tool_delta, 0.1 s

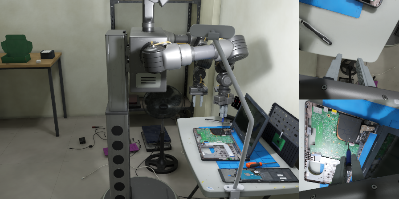R 420 661 1473, 4 100 -7, 87 0 49, 11. L 310 688 1699, 0 100 -1, -100 0 -9, 33. Base. Camera 803, 0 36 93, 100 -1 0

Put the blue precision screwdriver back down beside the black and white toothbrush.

R492490514500500500489 L521496502507509493500 B500500500
